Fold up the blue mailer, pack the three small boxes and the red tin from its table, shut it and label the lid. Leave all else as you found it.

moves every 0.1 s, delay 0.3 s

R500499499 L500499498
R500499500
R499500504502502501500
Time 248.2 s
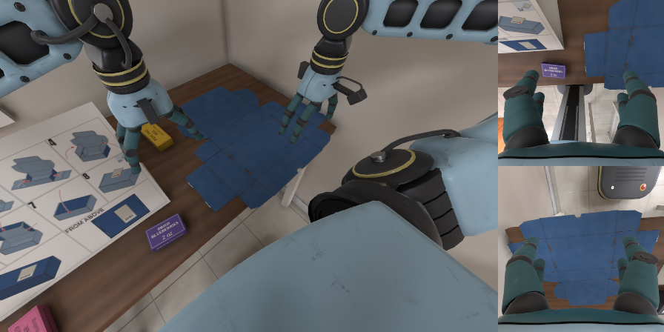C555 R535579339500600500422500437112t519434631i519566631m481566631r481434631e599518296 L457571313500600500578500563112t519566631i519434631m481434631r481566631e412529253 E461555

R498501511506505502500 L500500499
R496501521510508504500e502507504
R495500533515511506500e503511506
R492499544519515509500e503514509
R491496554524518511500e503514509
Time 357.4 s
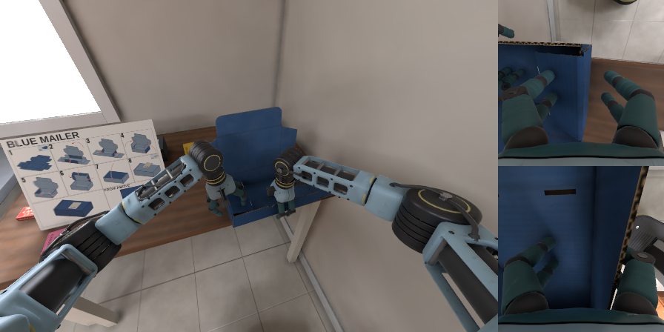C542 R527641353499600504531504405062t518457631i519535631m481535631r481457631e578571296 L483628346519598507408521467067t519539631i519456631m481455631r481540631e419593293 E504542

Rt500507500i500502500m500501500r500509500 L500507500499500505500t500495500r500495500
Rt500506501i500503500m500502501r500507501 L500507500498500505500t500495500r500495500
L500506500498500505500t500499500i500502501m500502501r500498500
Rt500505501i500506501m500506501r500505501 L500506500498500505500t500495499i500511500m500511500r500492498
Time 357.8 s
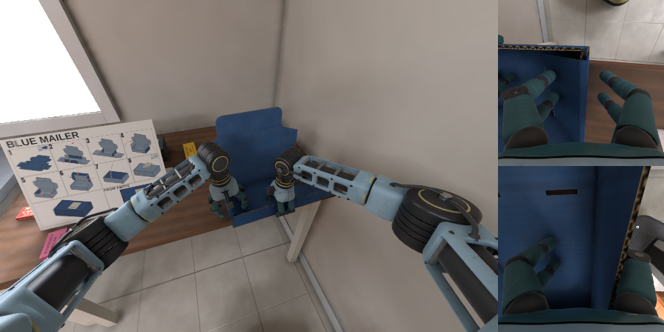C542 R527641353499600504531505405054t518459630i519529631m481529630r481460630e578571295 L483631346511599504406512467059t519533631i519457631m481457631r481534631e422593294 E504542

Ri500506500 L499506500498500505500
Rt500505501m500505500r500505501 L499505500t500495499i500512500m500512500r500492499
L499503500499500503500t500495499i500510499m500510499r500494499
Rt500506500i500501500m500500499r500506500 Lt500495499i500510499m500510499r500495499
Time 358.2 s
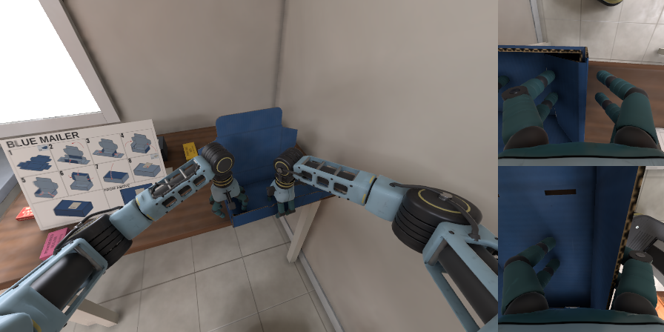C542 R527641353499600504531504405058t518458631i519532631m481532631r481458630e578571295 L483633346506600502406507467055t519528631i519458631m481457631r481529631e424592295 E504542

Rt500509500i500495500m500495499r500511500 L499501500499500503500t500496500i500509499m500509499r500495500
Rt500512500i500491499m500491499r500515500 Lt500496500i500508499m500508499r500495500
Rt500511500i500492499m500493499r500514500 L498501500t500497500i500508499m500508499r500496500
Rt500508500i500498500m500498500r500510500 L498500499500500502500t500496499i500508499m500508499r500496499
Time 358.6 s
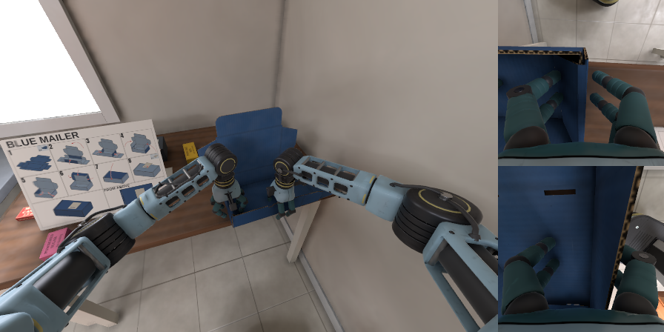C542 R527641353499600504532504405063t518457631i519536631m481536631r481458630e578571295 L483634346503600500406503466040t519522630i519466631m481466631r481521629e425592296 E504542

Ri500499500m500499500 Li500508499m500508499r500497499
Rt500507501i500501501m500501501r500508501 Lt500497500r500497500
Rt500506501i500502501r500507501 Lt500497500i500507499m500507499r500497500
Rt500505501i500506501m500506501r500505501 L499500500t500497500i500509499m500508499r500496500
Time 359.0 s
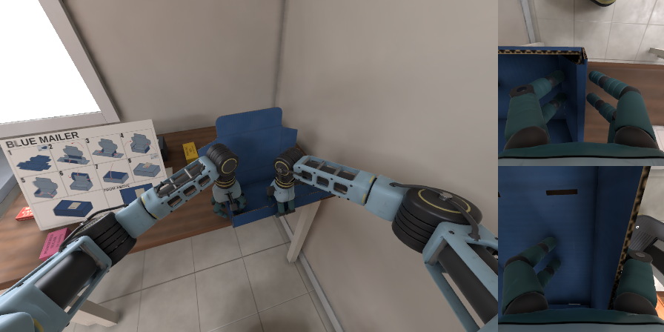C542 R527641353498600504532505405054t518459630i519529630m481530630r481460630e578571295 L482634345501600500406500467031t519518629i519470630m481470630r481516629e426592295 E504542

Rt500505501i500506500m500506500r500505501 Lt500496499i500510498m500510498r500494498
Rt500505501r500505501 L498500500t500495499i500511498m500511498r500493498
Ri500503500r500505501 Lt500494499i500512497m500512497r500493498
Ri500501500 Lt500495499i500513497m500513497r500492498
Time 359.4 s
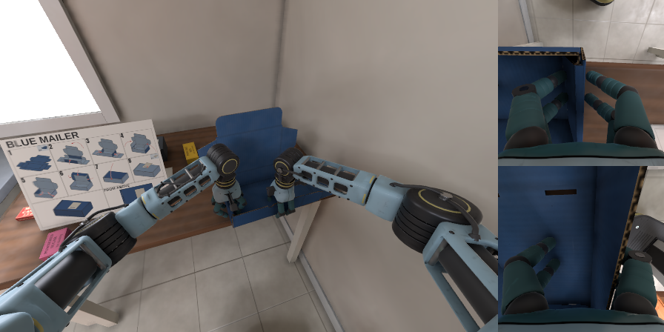C542 R527641353499600504532504405058t518458630i519532631m481532631r481459630e578571295 L482634345499600500406499466024t519514629i519474630m481474630r481513629e426591296 E504542

Rt500509500i500496499m500496499r500510500 L498501500t500496499i500514496m500514496r500492497
Rt500511500i500492499m500492499r500514500 L498504500t500495498i500516495m500516495r500491496
Ri500492499m500492499 L498508500i500517495m500517495r500490495
Rt500509500i500497500m500496500r500512500 L498511499t500494497i500518494m500518494r500489494
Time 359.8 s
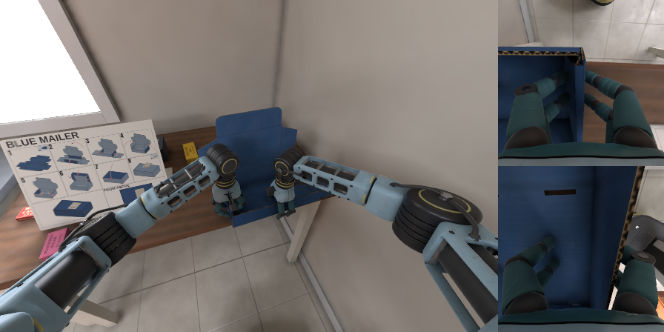C542 R527641353499600504532504405063t518457631i519536631m481536631r481458630e578571295 L482634345500600500406500466017t519509629i519476630m481476630r481509628e426592296 E504542

Rt500507500i500502500m500501500r500509500 L498514499i500519494m500519494r500488494
Rt500506501i500504501m500504501r500507501 L498514500t500493497i500520493m500520493r500487494
Ri500505501m500505501r500507501 Lt500492497i500521493m500521493r500486493
Rt500506501m500505501r500506501 L498509500t500491496i500522492m500522492r500485492
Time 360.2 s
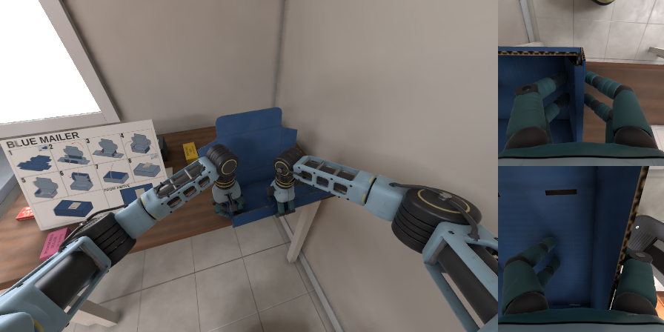C542 R527641353498600504532505405055t518458630i519529630m481529630r481459630e578571296 L482635346500600500406500467015t519509628i519477630m481477630r481508628e425592296 E504542

Ri500504500 L498503500i500523492m500523492r500483492
Ri500502500 L498501500t500490495i500524491m500524491r500482491
Rt500509500i500498499m500497499r500511500 L498500500t500489495i500525490m500525490r500481490
Rt500510500i500495499m500495499r500512500
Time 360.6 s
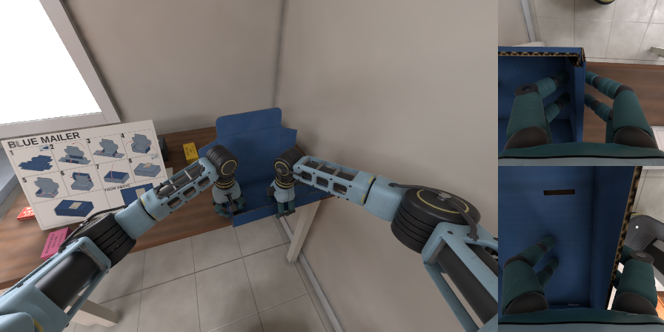C542 R527642354499600504531504405061t518456631i519534631m481534631r481457630e577572296 L482635346501600501406501466015t519509628i519478630m481478630r481508628e425592296 E504542

Lt500489494i500523490m500523490r500480488
Rt500507501i500499500m500499500r500509501 Lt500487494i500521491m500521491r500478488
Rt500507501i500499500m500499500 Lt500486493i500522490m500522490r500477486
Rt500506501i500501501m500501501r500507501 Li500523489m500523489
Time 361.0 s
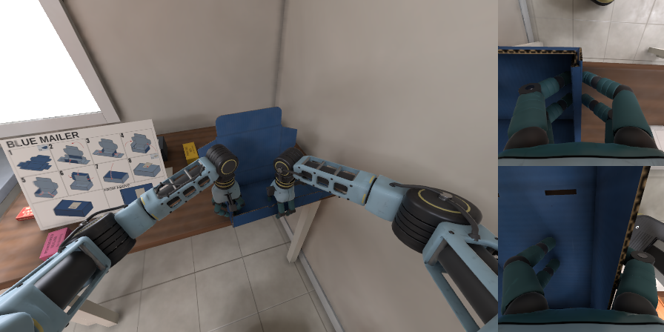C542 R527641353499600504531505405059t518458630i519533631m481533631r481459630e578571295 L482635345500600500406500466004t519506627i519485628m481485628r481505627e426592296 E504542

Rt500505501i500504501m500505501r500505501 Lt500491496i500517493m500517493r500484491
Ri500505501 L501499500t500495498i500511496m500511496r500489495
Rt500505501i500504500r500504501 Lt500497499i500506498m500506498r500493497
Ri500503500m500503500 L501499500t500499500i500503499m500503499r500496498
Ri500500499m500500499r500506501 Lt500500501i500501500m500501500r500497499
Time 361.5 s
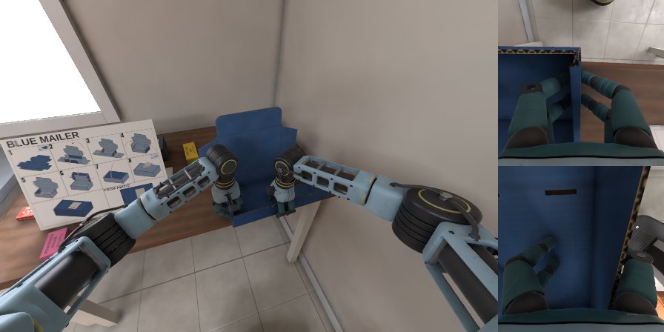C542 R527641353499600504531504405059t518458630i519533631m481533631r481459630e578571295 L482635345500600500406500466004t519505627i519485629m481485628r481505627e426592296 E504542

Rt500508500i500496499m500496499r500509500 Lt500501500i500500501m500500501r500499499
Rt500510500i500493499m500493499r500513500 Lt500501500i500499500m500499500r500499500
Li500499500m500499500r500500499
Rt500508500i500498500m500498500r500510500 Lt500501501i500499500m500499500r500501500
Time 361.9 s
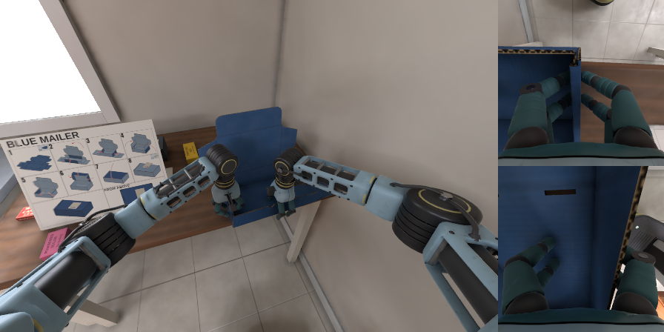C542 R527641353499600504531504405063t518457631i519536631m481536631r481458630e578571295 L482635345500600500406500466006t519506628i519484629m481484629r481506628e426592296 E504542

Ri500498500m500498500 Lt500500501i500502500m500502500r500500501
Ri500500501m500500501r500508500
Rt500506501i500501501m500501501r500507501
Ri500502500m500502500 Lt500499500r500499500
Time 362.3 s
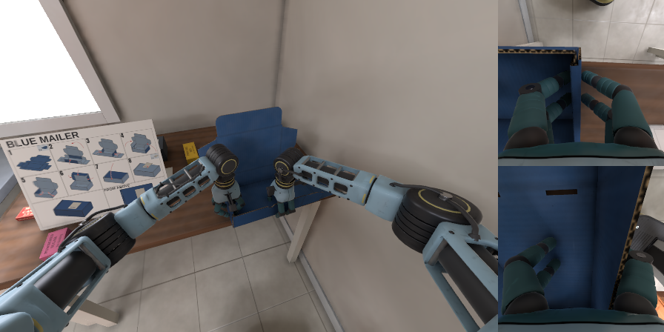C542 R527641353499600504531504405056t518459630i519531630m481531630r481460630e578571295 L482634345500600500406500466010t519508629i519482630m481482630r481507628e426592295 E504542

Rt500506501i500502500r500506501 L500501500
Rt500504501i500506500m500505500r500504501
Rm500505500 Lr500498500
hold
Lr500499500
Rt500508500i500496500m500497500r500509500
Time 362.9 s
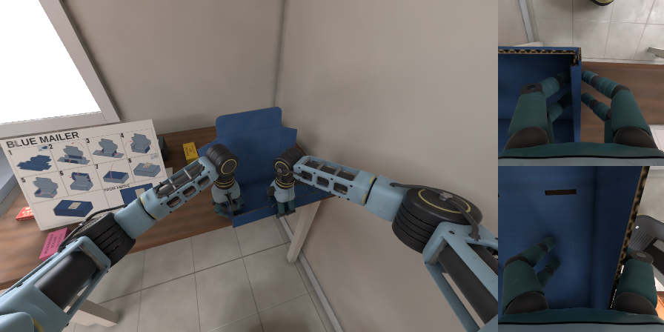C542 R527641353499600504531504405059t518458630i519533631m481533631r481459630e578571295 L482635345500600500406500466008t519507630i519483630m481483630r481507629e426592296 E504542

Rt500511500i500492499m500492499r500513500 Lt500493497i500512496m500512496r500489495
Ri500491499m500492499r500514500 Lt500484492i500525488m500525488r500477486
Rt500509500i500496499m500496499r500511500 Lt500478486i500534479m500534479r500469476
Ri500498500m500498500
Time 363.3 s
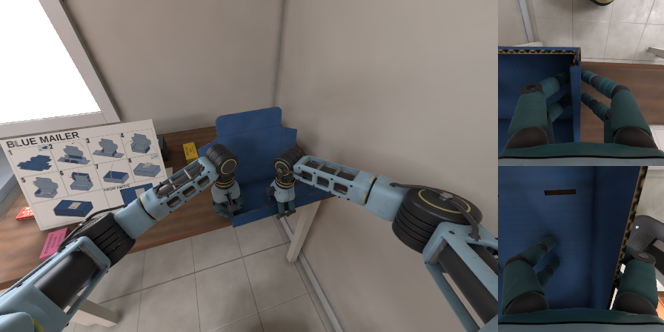C542 R527641353499600504531504405061t518458630i519535631m481535631r481459630e578571295 L482635345500600500406500466008t519507630i519483630m481483630r481507630e425592296 E504542

Rt500507500i500501500m500500501r500509500 L501502500t500480487r500470477
Ri500502501m500501501r500508501 L501506500
Rt500506501m500502501r500507501 L500509500
Ri500503501m500502500r500506501 L500513500
Rt500504501i500506500m500506500r500505501 L500514500
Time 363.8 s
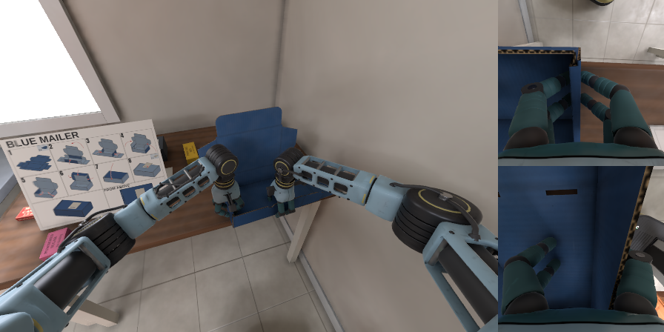C542 R527641353499600504531504405055t518459630i519530630m481530631r481459630e578571295 L482635345500600500406500467003t519504628i519485629m481485629r481504628e425592295 E504542

Rr500505501 L500514500
L500510500
Rt500507500i500500499m500500499r500508500 L500503500
Rt500511500i500493499m500493499r500514500 L501500500
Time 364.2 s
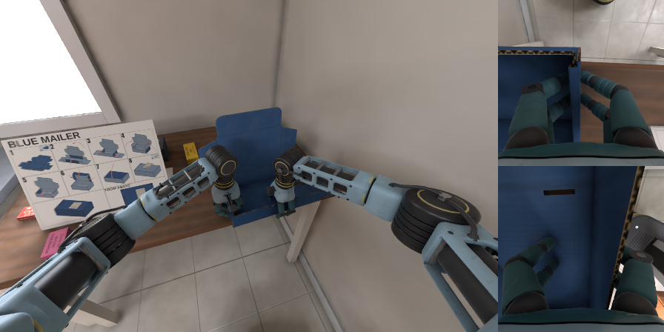C542 R527642354499600504531504405060t518457631i519533631m481533631r481458630e578572296 L482635346500600501406501467002t519504628i519485629m481485629r481504628e425592296 E504542

Rt500514500i500488499m500488499r500519499
Rt500512500i500491499m500491499r500516499
Rt500510500i500495500r500513500
Rt500508500i500499500m500499500r500510500
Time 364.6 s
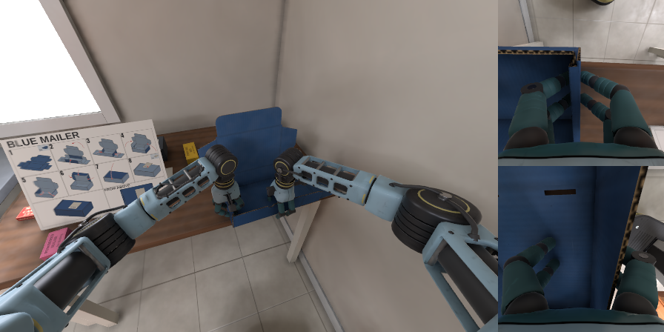C542 R527641353499600504531504405058t518458630i519533630m481533630r481459630e578571296 L482635346500600500406500467002t519504628i519485629m481485629r481504628e425592296 E504542

Rt500507501i500501501m500500501r500508501
Rt500506501i500503501m500502501r500506501 Lt500483490i500529484m500529484r500474482
Rm500502501r500505501 Lt500488494i500521490m500521490r500481488
Rt500504501i500506500m500506500r500503501 L500500500t500492497i500516494m500515494r500486493
Ri500506500m500506500 Lt500494498i500511496m500511496r500490495
L501499500t500496498i500508497m500508497r500493496
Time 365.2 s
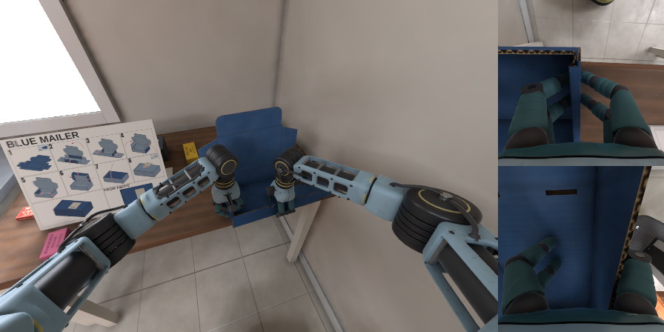C542 R527641353499600504531504405055t518459630i519530631m481530631r481460630e578571295 L482635345500600500406500467003t519504628i519485629m481485629r481504628e425592295 E504542

Ri500503500m500503500r500503501 Lt500497499i500506498m500506498r500495498
Lt500498499i500505498m500505498r500496498
Rt500506501i500499500m500499500r500506501 Lt500499500i500504499m500503499r500497499
Rt500507500i500496499m500496499r500508500 Li500503499r500498499
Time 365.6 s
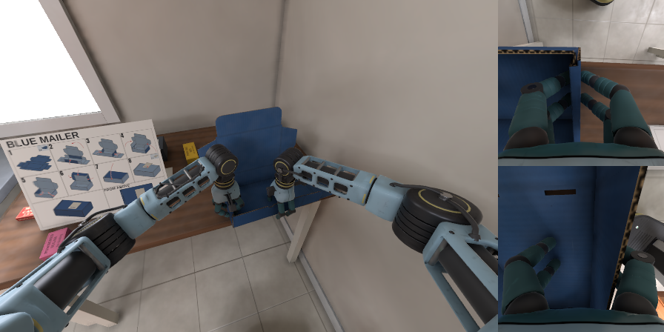C542 R527641353499600504531504405061t518458631i519535631m481535631r481460630e578571295 L481635345500600500406500466005t519505629i519484630m481484630r481505629e425592296 E504542

Rt500508500m500495499r500509500 Li500502499m500502499
Ri500497500m500497500r500508500 Lt500499499r500499499
Rt500506501i500500501m500500501r500506501 Lt500492496i500512495m500512495r500488494
Rt500505501i500502501m500502501r500504501 Lt500484491i500526488m500525488r500476485
Rt500504501i500503500m500503500 Lt500479486i500534480m500534480r500469477
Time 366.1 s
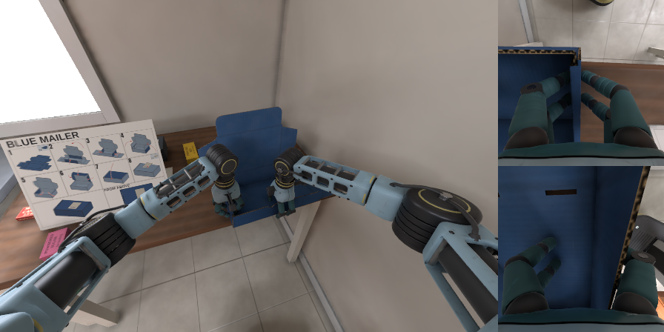C542 R527641353499600504531504405058t518459630i519533630m481533630r481461630e578571295 L482635345500600500406500466007t519506630i519483630m481483630r481506629e426592295 E504542

Rr500503501
Ri500502500m500502500 L500502500r500470477
Ri500502500m500502500 L500506500
Rt500504500 L500510500
Rt500506500i500499500m500499500r500505500 L500513500
Rt500508500i500495500m500496500r500509500 L500515500
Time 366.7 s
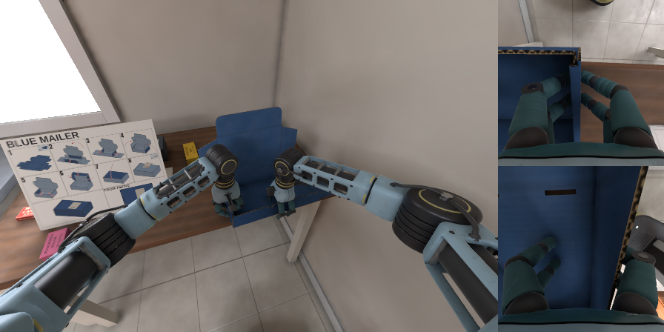C542 R527641353499600504531504405061t518458631i519535631m481535631r481460630e578571295 L482635345500600500406500467003t519504628i519485629m481485629r481504629e426592295 E504542

Rt500511500i500492499m500493499r500513500
Rm500493499 L500510500
Rt500510501i500498500m500497500r500511501 L500503501
Rt500508501i500502501m500502501r500508501 L500501501
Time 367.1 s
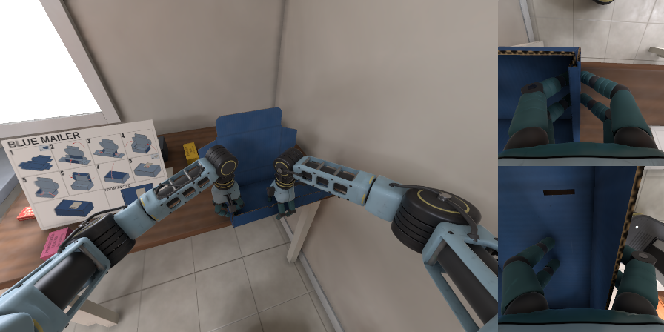C542 R527642354499600504531504405062t518457630i519535631m481535631r481459630e578572296 L482635346500600501406501467002t519504628i519485629m481485629r481504628e425592296 E504542

Rt500506501i500504501m500504501r500506501 L500500500
Ri500504500m500504500
Rt500505501i500504500m500504500r500504501
hold
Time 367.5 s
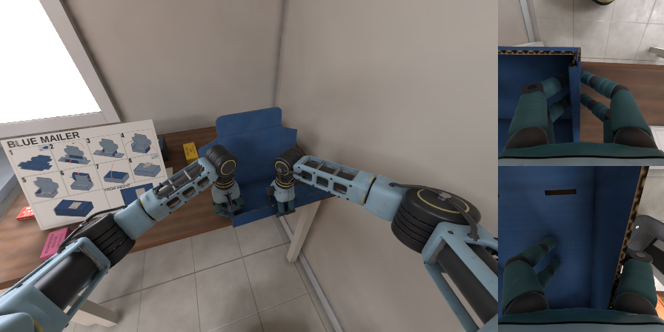C542 R527641354499600504531504405056t518459630i519531631m481531631r481460630e578571296 L482635346500600500406500467002t519504628i519485629m481485629r481504628e425592296 E504542

Rt500504501i500503500m500503500r500503501
R503511496 Lt499482490i500531482m500531482r500472480
R504505499t500502501i500504500m500504500r500501501 Lt499485491i500527485m500527485r500476483
R505497502495499498500t500501500i500505500m500505500r500499500 Lt500486493i500524488m500524488r500478486
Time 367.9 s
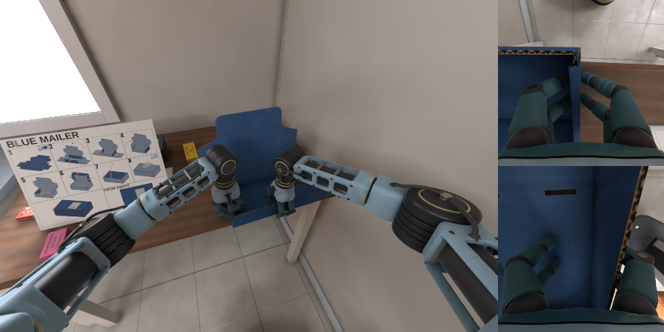C542 R527641353499600504531504405060t518458631i519534631m481535631r481460630e578571296 L482635345500600500406500466003t519504628i519485629m481485629r481504628e425592295 E504542

R506487504496498499500t500499500i500506500m500506500r500498500 Lt500487493i500522489m500522489r500480487
R505476504497498499500 L500501500t500488494i500521490m500521490r500481488
R502460502 Lt500488494i500519491m500519491r500482489
R501449499 Lt500489495i500519492m500519492r500482490
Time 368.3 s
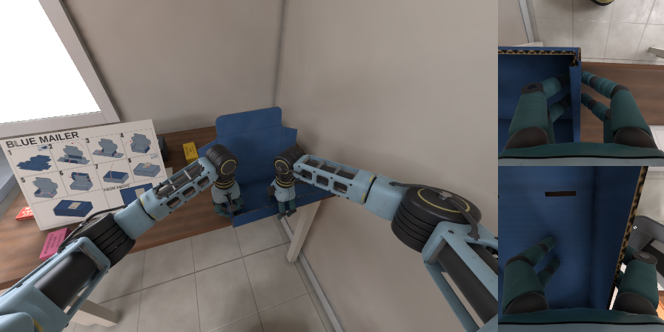C542 R528641353500600502532502405065t518458631i519539631m481539631r481459631e577571295 L482635345500600500406500466003t519505628i519485629m481485629r481504628e425592295 E504542

R501444498 Li500518492m500518492r500483490
R501446497t500506500i500495500m500495500r500506500
R500462498 L496501498
R496478498499502501500i500495500m500495500 L491501496i500517493m500517493r500484491
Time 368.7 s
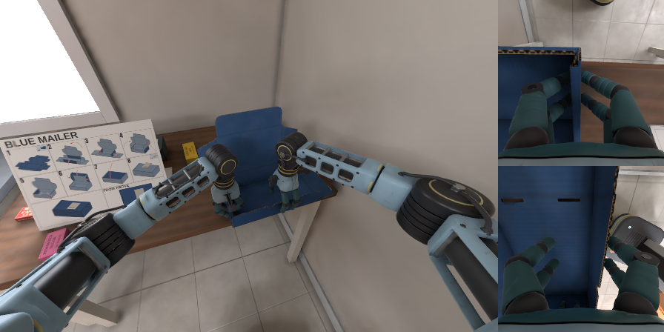C542 R528630353500600501534501406070t518457631i519542631m481542631r481457631e578566295 L481635345500600500406500466004t519505629i519485629m481485629r481505629e425592294 E504542

R483487497498510506500t500505500i500495500m500495500r500505500 L483501494500501500500
R468489496497519512500t500505500i500495500m500495500r500505500 L474501492
R454490494495528517500t500505500i500495500m500495500r500505500 L464502489
R447492494492532520500t500505500i500495500m500495500r500505500 L457502487
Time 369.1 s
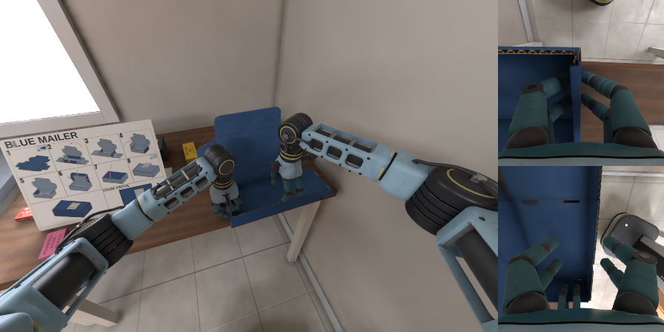C542 R528616353499600500533500405060t518462631i519538631m481538631r481463631e579560296 L480635344500600500406500467004t519505629i519485630m481485629r481505629e424592294 E504542

R444494493490535521500t500505500i500495500m500495500r500505500 L453502485499501500500
R443496493487535522500t500505500i500495500m500495500r500505500 L451501484
R443497493485536522500t500505500i500495500m500495500r500504500 L450501484499502501500
R443497493483535522500t500505500i500495500m500495500r500505500 L450502484
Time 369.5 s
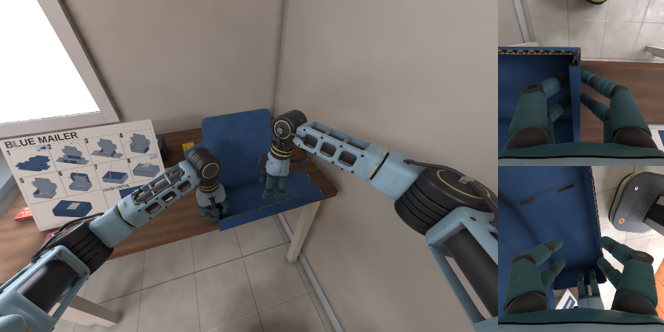C542 R515613352484599497508499400049t518468631i519533631m481533631r481467631e576561297 L471635342500600500405500467004t519505629i519485630m481485630r481505629e415593290 E504542

R443496493481535522500t500505500i500495500m500495500r500504500 L451501485
R443495492479534522500t500505500i500495500m500495500r500504500 L451501484500501501500
R443495491477533521500t500505500i500495500m500495500r500504500 L451501484
R443495491476532520500t500505500i500495500m500495500r500504500 L451501484500501501500
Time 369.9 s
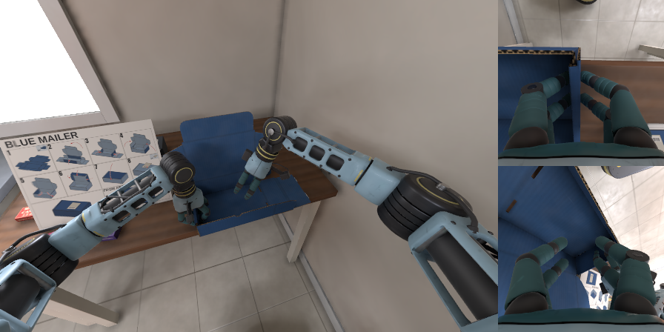C542 R494612349456590493467477408036t518475631i519527631m481527631r481473631e571566297 L453635336500600500405500469004t519505629i519485630m481485630r481505629e402591282 E504542

R443495490475531518500t500505500i500495500m500495500r500504500 L453502485499501500500
R443494490474530518500t500505500i500495500m500495500r500504500 L455501486499501501500
R443494490473529517500t500505500i500495500m500495500r500504500 L460501487
R444494489472527517500t500505500i500495500m500495500r500504500 L466501489500501501500
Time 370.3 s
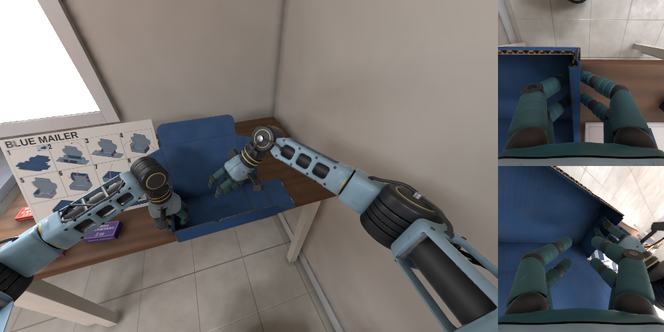C542 R477610347437577492448451431026t518480631i519522631m481522631r481477631e565572297 L440635332500600500405500470004t519504629i519485630m481485630r481505629e391587273 E504542

R447495489472525516500t500505500i500495500m500495500r500504500 L478501492
R454495490474522515500t500505500i500495500m500495500r500504500
R469497493482515510500t500505500i500495500m500495500r500504500 L496501498
Rt500505500i500495500m500495500r500504500
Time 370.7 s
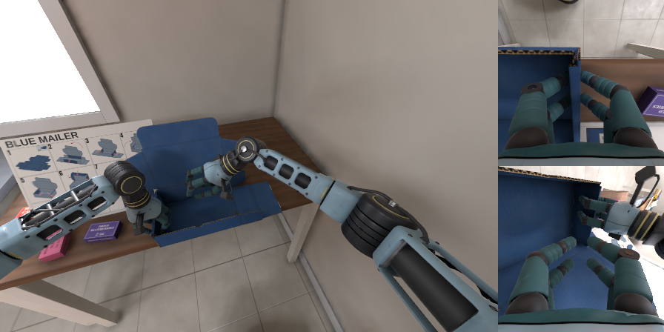C542 R456608344420560494443422473013t518487631i519516631m481516631r481482631e558577296 L425635328500600500404500471004t519504629i519485630m481485630r481505628e383580265 E504542

R495499498t500505500i500495500m500495500r500504500
R499499499500501501500i500495500m500495500r500504500
Ri500495500m500495500r500499500
Rt500503499i500495498m500495498r500503499
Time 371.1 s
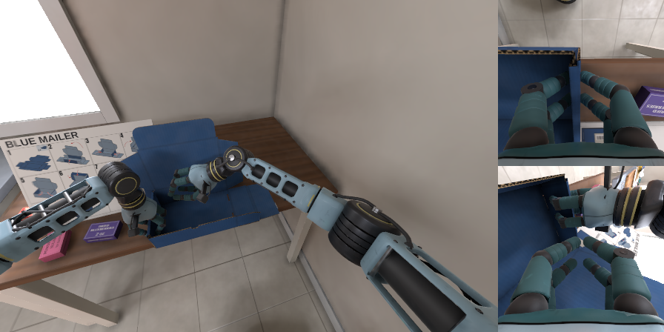C542 R446607342414551497449414498001t518493631i519510631m481510631r481487631e552580294 L424635328500600500404500472004t519504629i519485630m481485630r481505628e382578264 E504542

R501500499t500505498i500494497m500495497r500505498 L500501497
Rm500497498r500505499 L501501495
Rm500498499 L502501493
L503501491
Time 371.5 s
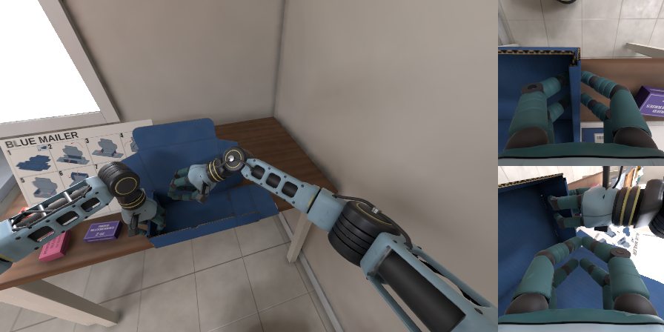C542 R445607342414550497450413499000t518495631i519508632m481505630r481489630e551580294 L423635328500600500404500472004t519504629i519485630m481485630r481505628e381578264 E504542

hold
Rt500503499 L502500495
Ri500495498
hold
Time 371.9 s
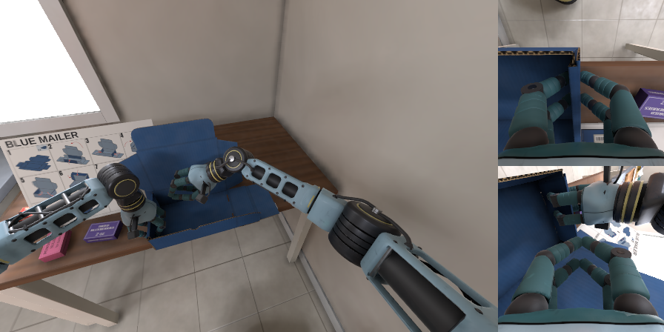C542 R446607342414550497450413498000t518495631i519508631m481504630r481491630e552581294 L424635326500600500404500471004t519504629i519484630m481485630r481505629e381578263 E504542

hold
L501501498
hold
R501500499e497498498 Le501495501
Rt500503498e496494497 Le502491501
Rt500502498i500496498e495490495 Le503488501
Re494487495 Le504487500
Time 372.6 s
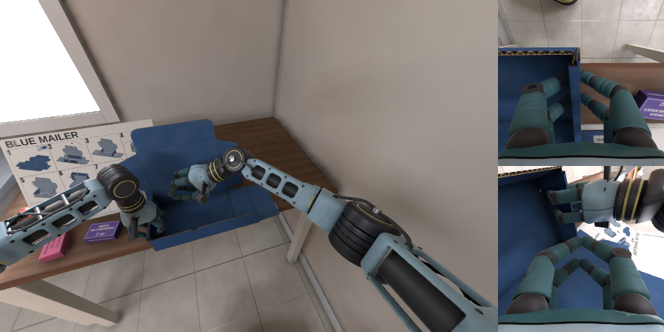C542 R446607342414550497450413498000t518495631i519508631m481504630r481491630e552581294 L424635325500600500404500471004t519504629i519484630m481485630r481505629e381577262 E504542

Re494486494 Le504486500
Re493485494 Le504485500
Re493485495 Le505486501
R500499498e493486495 Le504487501
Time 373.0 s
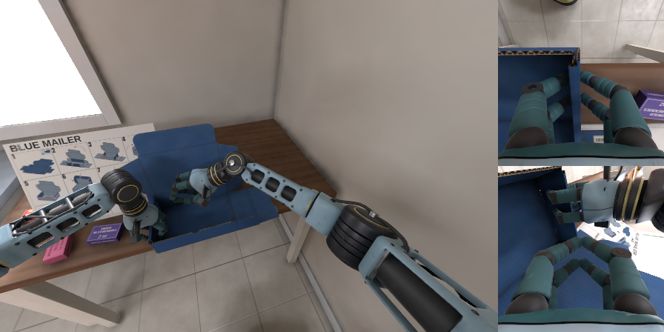C542 R446612342413550497450413498000t518495631i519508631m481504630r481491630e551583293 L424639325500600500404500471004t519504629i519484630m481485629r481505629e381578262 E504542

Re494488496 Le504490501
L501500499
hold
hold
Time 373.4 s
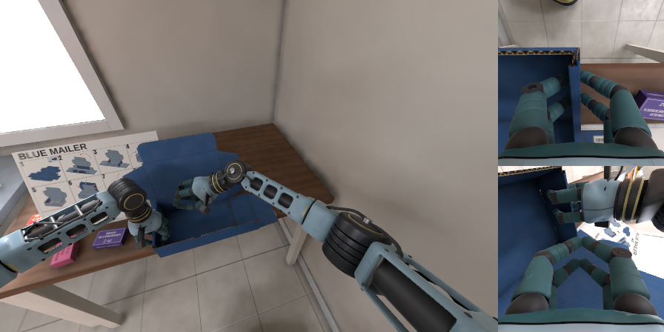C542 R446619342413550497450413498000t518495630i519508631m481504630r481491630e549586291 L424647325500600500404499471004t519504629i519484630m481485629r481505629e382581262 E504542

hold
R502498499
R504499499500501500500 L503500499500501500500t500489494m499516493r499485492 B500500501
R506499499t500502499i500497498 L505501500 B501501503
R509499499500502500500 L508501500500502500500 B502502506
